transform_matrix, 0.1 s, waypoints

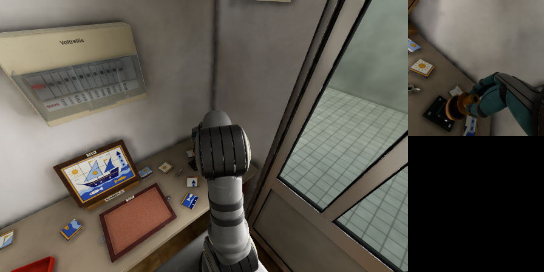R 484 -193 156, 0 0 -100, 99 -10 0, 16, tips 12 25 104, 20 53 105, 5 54 105. Base. Camera 8 110 699, 61 -43 -67, -58 -82 0
matrix: 0.100 0.995 -0.002 0.484 0.995 -0.100 0.000 -0.193 0.000 -0.002 -1.000 0.156; gripper: 0.016; thumb: 0.012 0.025 0.104; index: 0.020 0.053 0.105; middle: 0.005 0.054 0.105
base: 0.000 0.000 0.000

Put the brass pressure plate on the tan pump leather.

matrix: 0.101 0.995 -0.002 0.485 0.995 -0.101 0.000 -0.193 0.000 -0.002 -1.000 0.143; gripper: 0.001; thumb: 0.013 0.037 0.101; index: 0.019 0.046 0.103; middle: 0.005 0.048 0.103
base: 0.001 -0.001 0.000
